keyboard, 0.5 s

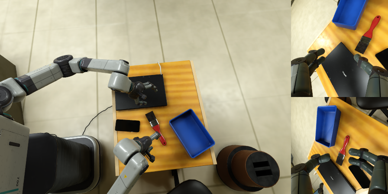R 38 888 90, 49 84 23, -58 51 -64, 40, tips 0 -29 130, 12 28 130, -12 28 130. L 16 888 333, 60 80 4, -55 44 -71, 74, tips 0 46 145, 12 -45 147, -12 -45 147. Camera 1089, 0 94 35, 100 0 0

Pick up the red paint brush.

R> d27 f31 w18 i5 e13 j11 x1 L> d27 r54 s26 i7 e17
